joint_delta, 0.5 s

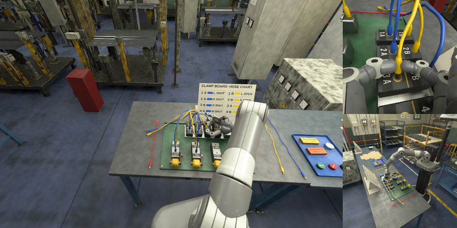R joints 40 74 -11 71 39 104 -95, 627 -254 87, 46 79 -41, 88 -47 8, 5, tips 0 -17 157, 30 105 172, 0 11 160, -30 94 176. Torso joints 893. Base. Head -13 45. Camera 18 138 904, 69 -16 -71, -22 -97 0

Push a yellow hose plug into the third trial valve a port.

R517509501478479518498495t500510495i500503498m500480487r500500500 B500500500
